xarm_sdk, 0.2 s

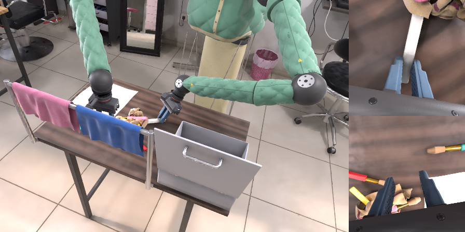R 847 -48 862, 0 0 -100, 39 -92 0, 40. L 618 76 787, 45 -21 -87, -42 -91 0, 15. Camera 1330 587 1653, -62 -38 -69, -60 80 10
right.set_servo_cartesian([847.3, -48.0, 862.4, -179.9, -0.1, 22.9])
right.set_gripper_position(307)
left.set_servo_cartesian([618.4, 75.7, 787.5, -180.0, -30.0, -24.8])
left.set_gripper_position(115)

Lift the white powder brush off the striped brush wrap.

right.set_servo_cartesian([846.8, -47.1, 873.9, -179.9, 0.0, 30.0])
left.set_servo_cartesian([618.4, 75.9, 787.6, -180.0, -30.1, -24.8])
left.set_gripper_position(64)
